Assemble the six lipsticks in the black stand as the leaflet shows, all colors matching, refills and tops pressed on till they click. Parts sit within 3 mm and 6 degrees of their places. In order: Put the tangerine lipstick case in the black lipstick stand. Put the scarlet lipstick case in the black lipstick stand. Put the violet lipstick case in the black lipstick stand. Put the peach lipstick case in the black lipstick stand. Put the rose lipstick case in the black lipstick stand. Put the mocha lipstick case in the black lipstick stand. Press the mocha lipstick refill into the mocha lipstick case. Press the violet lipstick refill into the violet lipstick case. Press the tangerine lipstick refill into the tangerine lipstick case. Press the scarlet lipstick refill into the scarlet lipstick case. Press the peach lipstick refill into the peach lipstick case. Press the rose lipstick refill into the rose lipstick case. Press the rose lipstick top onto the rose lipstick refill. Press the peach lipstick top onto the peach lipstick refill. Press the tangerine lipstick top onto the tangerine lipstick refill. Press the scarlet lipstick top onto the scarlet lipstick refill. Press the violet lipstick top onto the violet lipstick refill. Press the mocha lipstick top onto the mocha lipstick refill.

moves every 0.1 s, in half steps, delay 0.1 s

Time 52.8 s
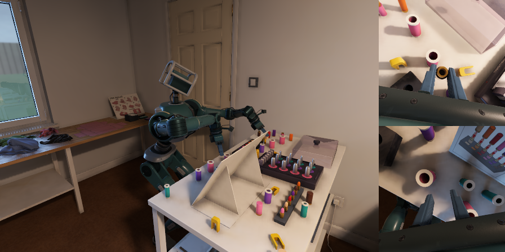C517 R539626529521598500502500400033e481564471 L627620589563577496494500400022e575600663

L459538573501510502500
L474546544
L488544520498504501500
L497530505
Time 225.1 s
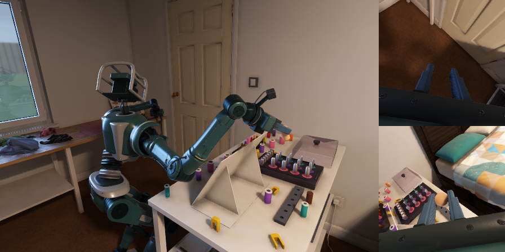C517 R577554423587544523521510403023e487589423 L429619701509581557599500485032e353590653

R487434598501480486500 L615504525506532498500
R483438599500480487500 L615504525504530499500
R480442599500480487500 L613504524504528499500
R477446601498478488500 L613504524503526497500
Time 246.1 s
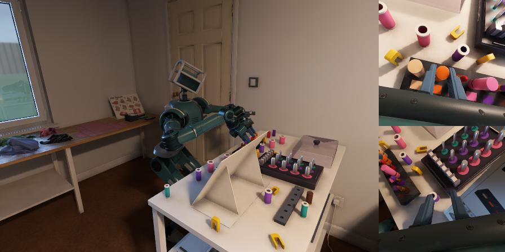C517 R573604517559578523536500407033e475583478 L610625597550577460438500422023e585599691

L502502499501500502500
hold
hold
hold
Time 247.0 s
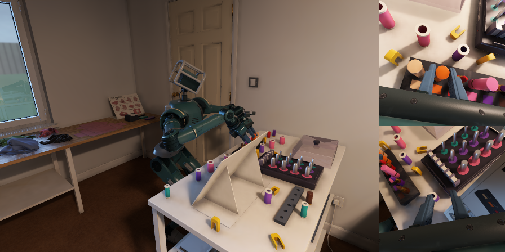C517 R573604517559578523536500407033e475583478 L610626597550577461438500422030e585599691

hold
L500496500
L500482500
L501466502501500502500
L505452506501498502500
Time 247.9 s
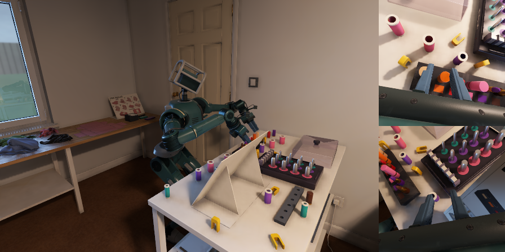C517 R573604517559578523536500407033e475583478 L614615600549579463440500420033e586593692

L572506576507476512500
L573512580509474514500
L571514581509472514500
L570514580507472515500
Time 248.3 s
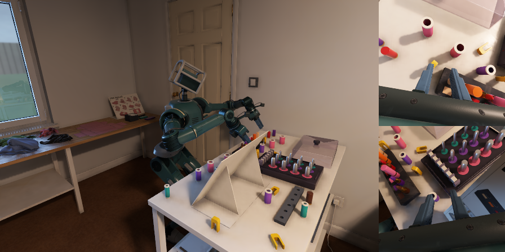C517 R573604517559578523536500407033e475583478 L628615616547585476455500411033e583592698

L572516578507472515500
L572518578506474513500
L566524575504476512500
L557536564503480510500
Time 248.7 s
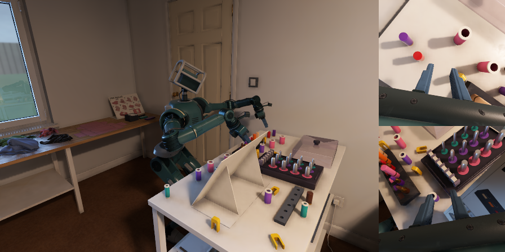C517 R573604517559578523536500407033e475583478 L643618633541591488473500404033e582591699

L545546549504486507500
L526548528502492506500
L510540512
L501524502
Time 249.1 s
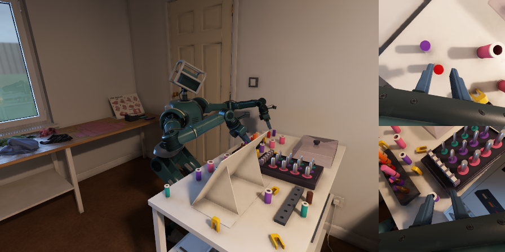C517 R573604517559578523536500407033e475583478 L652627644535593494484500401033e582593699

L500508500
hold
hold
L498510501
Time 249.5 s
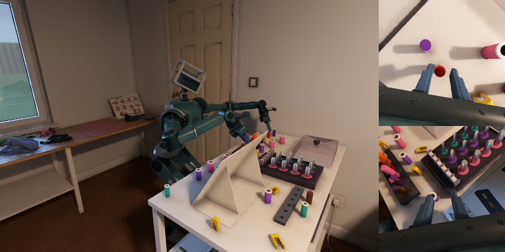C517 R573604517559578523536500407033e475583478 L652630644535594494484500401033e582594699

L500520503
L500528503
L500528500
L499526498
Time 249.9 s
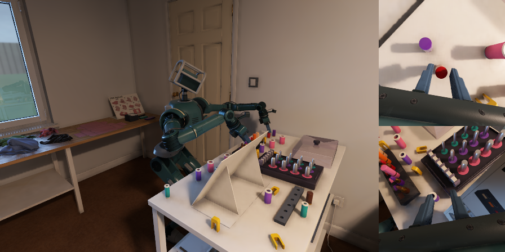C517 R573604517559578523536500407033e475583478 L652634645535594494484500401033e582595700

L500522500
L500514500
L500510500
hold
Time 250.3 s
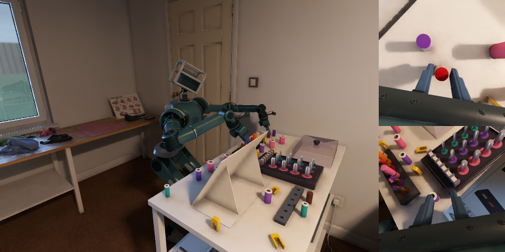C517 R573604517559578523536500407033e475583478 L652638644535593494484500401033e581597700

hold
hold
L500500500500500500480
hold
hold
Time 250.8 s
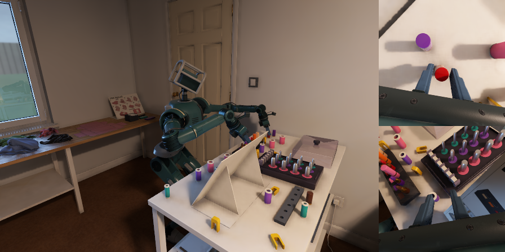C517 R573604517559578523536500407033e475583478 L652639644535593495484500401029e581597700

hold
L499488498
L497468497e501484502
L486444486500504500500e504476499
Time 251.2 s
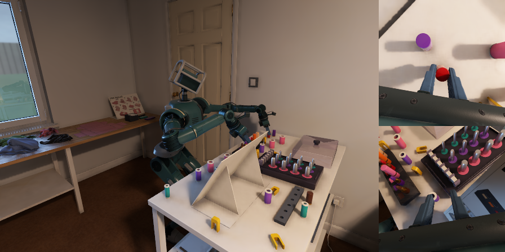C517 R573604517559578523536500407033e475583478 L652638644535594495484500401023e581597700

L469428468500510500500e506476495
L453424448500516500500e511476486
L443428436500518500500
L436438428500520500500
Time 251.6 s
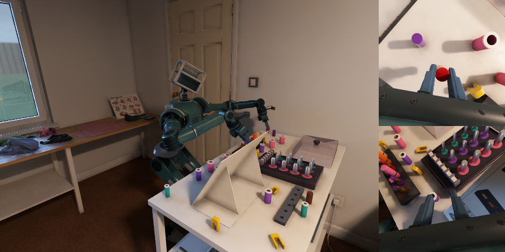C517 R573604517559578523536500407033e475583478 L646624638535593492477500403023e582592699

L432446423500522500500
L427454420501524502500
L425462417501524502500
L425468417498524501500
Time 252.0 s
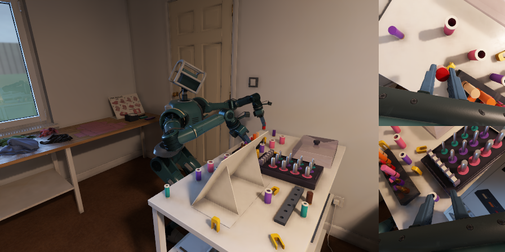C517 R573604517559578523536500407033e475583478 L632613622534593487462501407023e586589693

L423474418498524501500
L422480417500522500500
L420484415500522500500e518486436
L427494420498518501500e515486439
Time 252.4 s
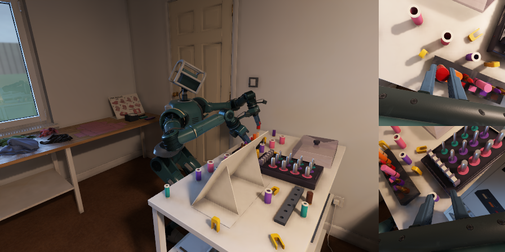C517 R573604517559578523536500407033e475583478 L616607605531593481447500415023e590587682

L436506431498514501500
L454522450500510500500
L476534473500506500500
L490532490
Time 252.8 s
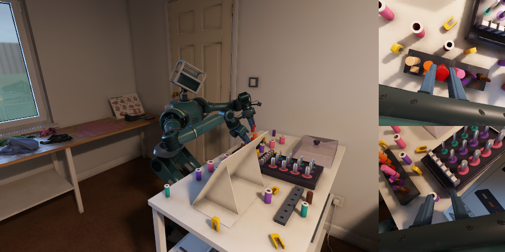C517 R573604517559578523536500407033e475583478 L603608590528593478438500421023e592585670

L496518498
L500504500
hold
hold
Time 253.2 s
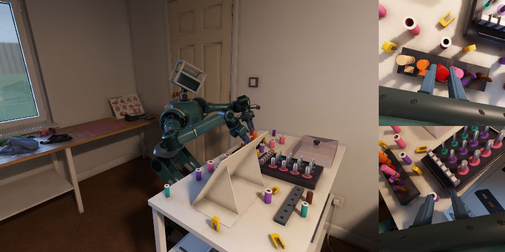C517 R573604517559578523536500407033e475583478 L601612589528593478437500422023e592588670

hold
L500514500
L499526498
L499536498
L499536498
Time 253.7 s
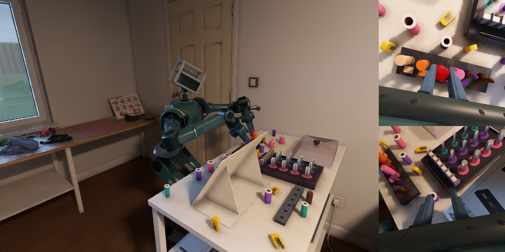C517 R573604517559578523536500407033e475583478 L602614589528593478438500422023e592589670

L500532500
L498528501
L498520501
L500512500
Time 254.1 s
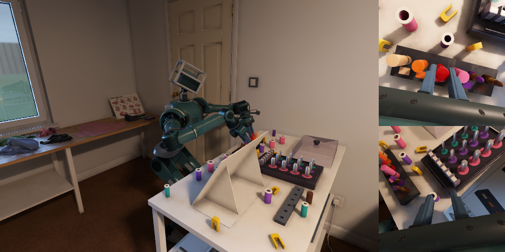C517 R573604517559578523536500407033e475583478 L601621588528593478438500422023e592593671

L500506500
hold
hold
hold
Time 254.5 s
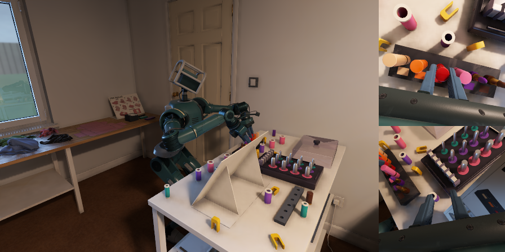C517 R573604517559578523536500407033e475583478 L601623589528593478438500422023e592594672

hold
L502500499
L502502499
L500506500
L500510500
L500510500
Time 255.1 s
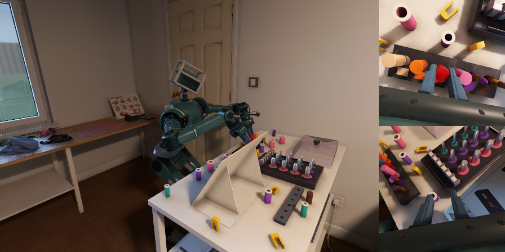C517 R573604517559578523536500407033e475583478 L601624588528593478438500422023e592594672

L500510500
L500514500
L498518501
L498522501
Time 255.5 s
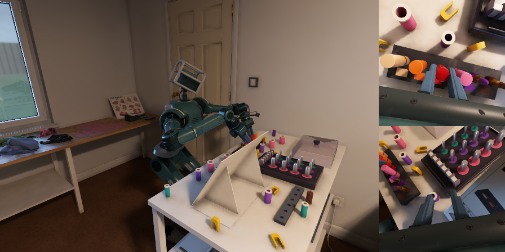C517 R573604517559578523536500407033e475583478 L602624588529593477438500422023e592594672

L498526501
L500502500501500502500
hold
L502502499
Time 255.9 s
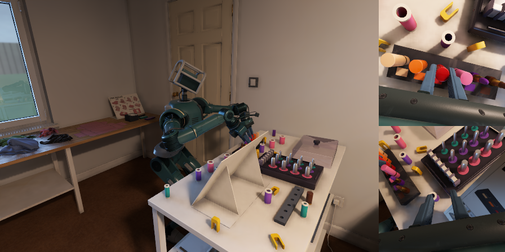C517 R573604517559578523536500407033e475583478 L601624588530593477438501422023e592594672

hold
hold
hold
L498498501501500502500
hold
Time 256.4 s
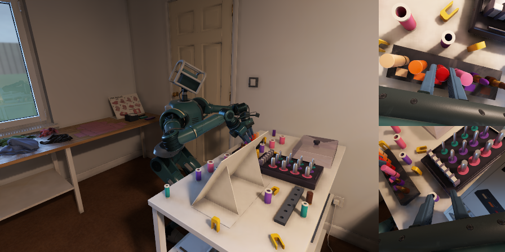C517 R573604517559578523536500407033e475583478 L602625588529593477438500422023e592594672

hold
L501504502
L501508502
L500510500
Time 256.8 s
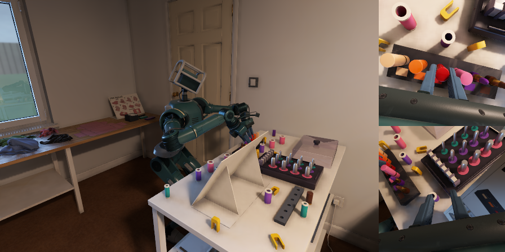C517 R573604517559578523536500407033e475583478 L601625588529593478438500422023e592594672

L500510500
L500510500
L500512500
L500516500
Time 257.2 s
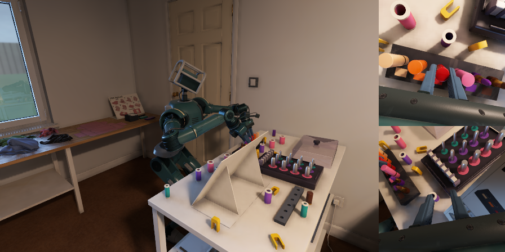C517 R573604517559578523536500407033e475583478 L602626588529593477438500422023e591595672

L500520500500502503500
L498522501
L502502499500500500500
L500502500
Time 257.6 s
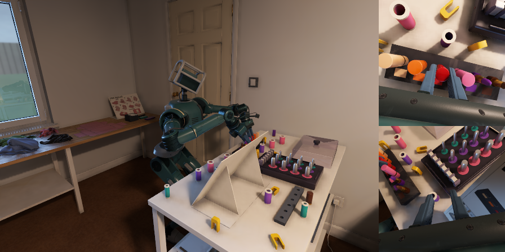C517 R573603517559578523536500407033e475583478 L602626588529593476437500422023e591596673

L502502499501500502500
L500502500
hold
hold
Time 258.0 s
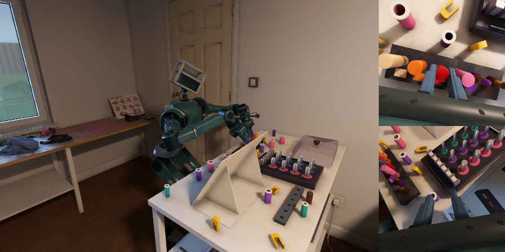C517 R573604517559578523536500407033e475583478 L602626588529593477437500422023e591595673

L498502501501500502510
hold
hold
hold
hold
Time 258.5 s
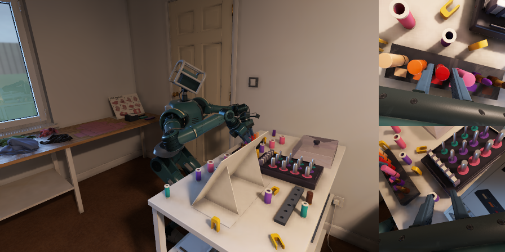C517 R573604517559578523536500407033e475583478 L601627589528593477437500422033e591595672

L500486500
L500470500
L505456503500498500500
L514450511
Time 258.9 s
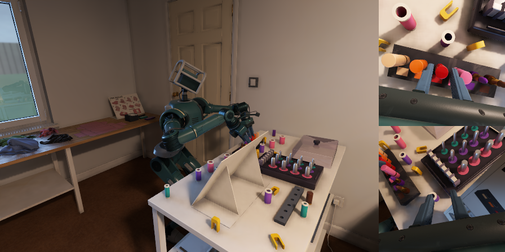C517 R573604517559578523536500407033e475583478 L601623589528593477437500422033e592594672

L532456530500494500500
L556470553502490499500
L570484567500486500500
L576496575500484500500
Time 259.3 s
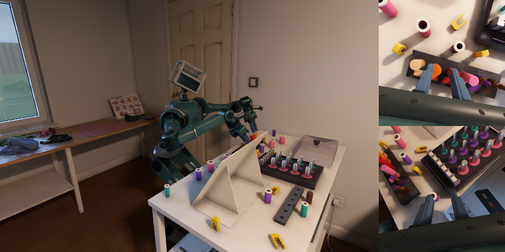C517 R573604517559578523536500407033e475583478 L610615597529593479442500419033e591590676

L578504576500482500500
L580508576500480500500
L579510578500480500500
L579510578502480499500
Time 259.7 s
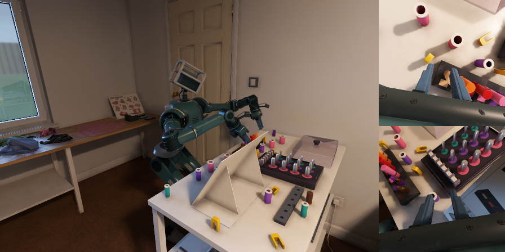C517 R573604517559578523536500407033e475583478 L624615611531593482451500413033e588590687

L579510578502478499500
L579510578502478499500
L579510578500480500500
L579510578500480500500
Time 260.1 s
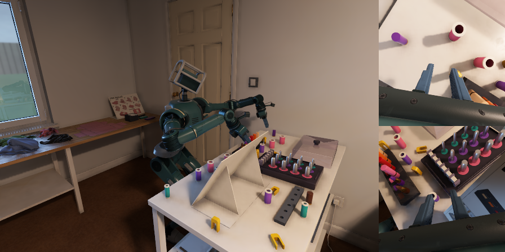C517 R573604517559578523536500407033e475583478 L643618629534594488467500406033e585591694

L579514578502480499500
L576518575502482499500
L570528570502486499500e500498500
L560538557500490500500
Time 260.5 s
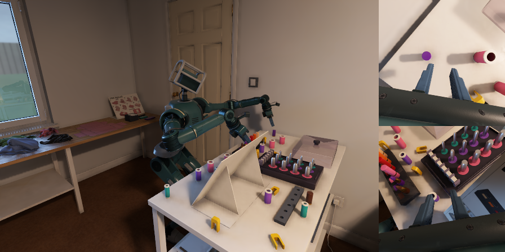C517 R573604517559578523536500407033e475583478 L657620644534594493479500402033e585591695

L539542538500492500500
L517544515
L504530502
hold
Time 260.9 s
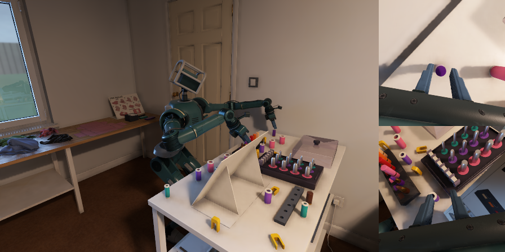C517 R573604517559578523536500407033e475583478 L665630652534594495484500401033e585592694

hold
hold
L499514498
L499526498
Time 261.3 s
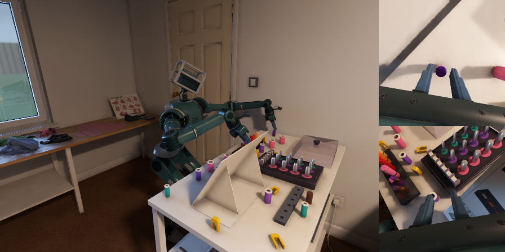C517 R573604517559578523536500407033e475583478 L665631652534594495484500401033e585593695

L499534498
L500532500
L500524500
L500516500
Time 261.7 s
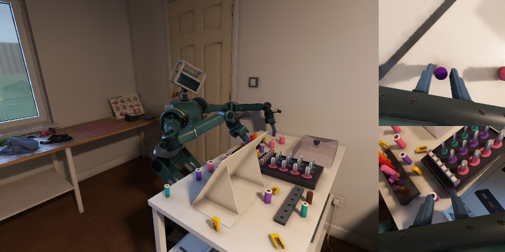C517 R573604517559578523536500407033e475583478 L665637652534594495485500401033e584595695

L500508500
hold
hold
hold
L500500500499500498480
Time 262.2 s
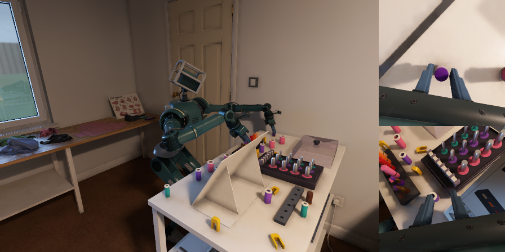C517 R573604517559578523536500407033e475583478 L665639652534594495485500401033e584596695

hold
L500500500500500500500
hold
hold
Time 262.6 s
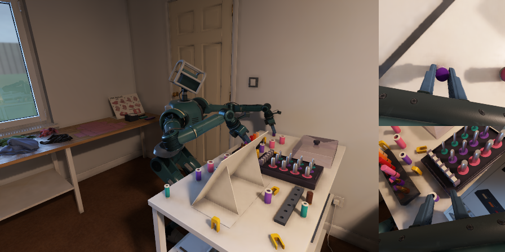C517 R573604517559578523536500407033e475583478 L665639652535594495485500401023e584596695

hold
L497488497
L491466492500502500500
L477446478500506500500
L457436457500510500500
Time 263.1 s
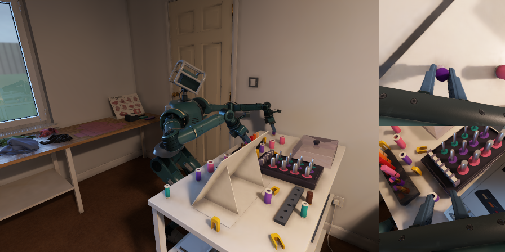C517 R573604517559578523536500407033e475583478 L664634651535594494483500401023e584595695

L441438440500514500500
L432442432500518500500
L428450427501520502500e505482493
L428452424501522502500e507478489
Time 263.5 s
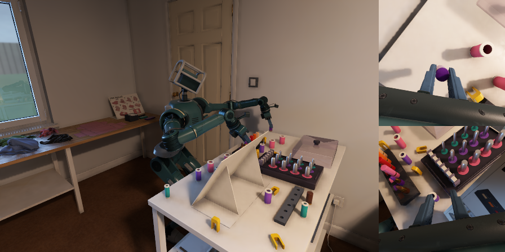C517 R573604517559578523536500407033e475583478 L652621638535593491473500404023e584592696

L427456423498524501500e510484481
L425460424498524501500
L424464423498524501500
L423466421500526500500
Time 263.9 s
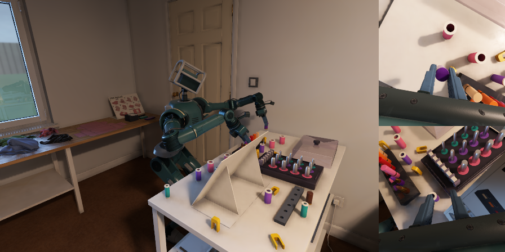C517 R573604517559578523536500407033e475583478 L636612622532593485457500410023e586589693

L421468420500526500500
L423474421501526502500
L421480420501526502500
L421484420500526500500
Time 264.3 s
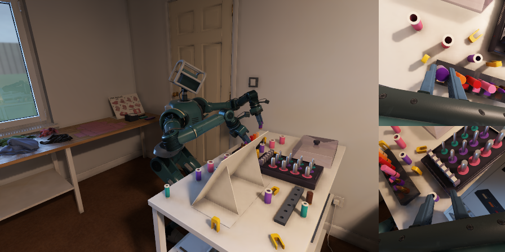C517 R573604517559578523536500407033e475583478 L622607608530593480443501418023e589587684

L420488421498524501500
L420492421498522501500e512488436
L419496419500520500500e508488431
L419502419500520500500e506492428
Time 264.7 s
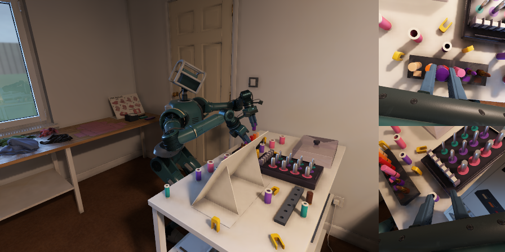C517 R573604517559578523536500407033e475583478 L603604588525593475428500431023e592585671

L422512424498518501500e503500431
L433520433498514501500e499504439
L451530452500510500500
L474540475500506500500
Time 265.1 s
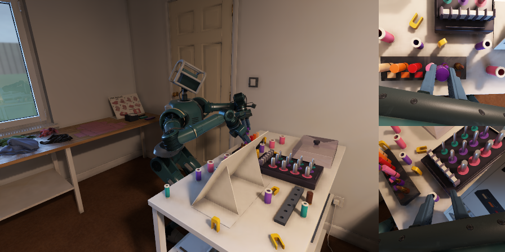C517 R573604517559578523536500407033e475583478 L588607573522593472420500440023e593584657

L491532492
L499518498
hold
hold
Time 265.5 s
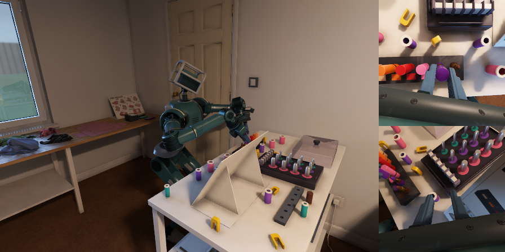C517 R573604517559578523536500407033e475583478 L586612571521593471419500441023e593587654

hold
L502510499
L503522497
L503532497
L502532499
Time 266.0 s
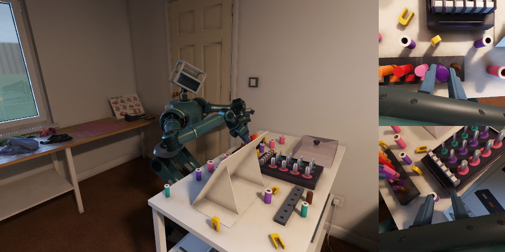C517 R573604517559578523536500407033e475583478 L587615571521593471419500441023e593588654

L500528500
L498524501
L500518500
L500512500
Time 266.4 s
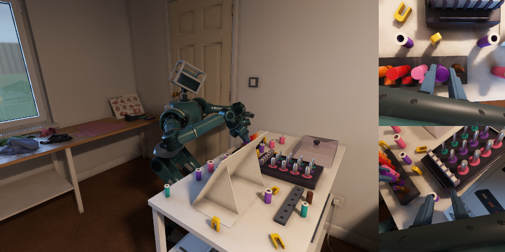C517 R573604517559578523536500407033e475583478 L587621571521593471419500441023e592591655

hold
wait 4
L503502500
L503506500
L500510500
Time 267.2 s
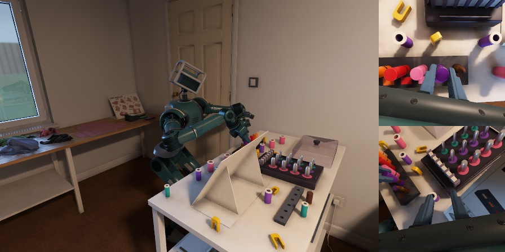C517 R573604517559578523536500407033e475583478 L587622571521593471419500441023e592592655

L500512500
L500510500
L500510500
L500512500
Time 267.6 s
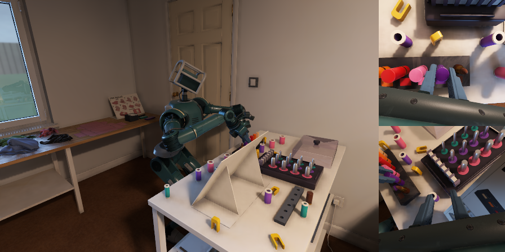C517 R573604517559578523536500407033e475583478 L587624571521593471419500441023e592593656

L500516500
L500520500
L500524500
L502502499
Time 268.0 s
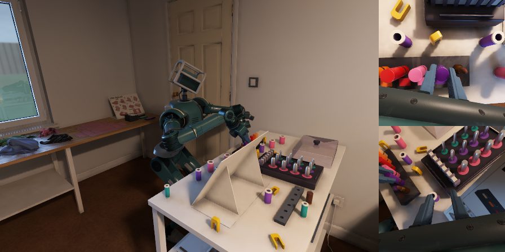C517 R573604517559578523536500407033e475583478 L587624571522593470419500441023e592594656

hold
L502502499500500500500
hold
hold
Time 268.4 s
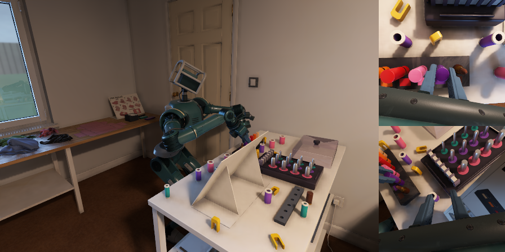C517 R573604517559578523536500407033e475583478 L587624570521593471419500441023e592594656

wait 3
L500504500
L500508500
L500512500
L500516500
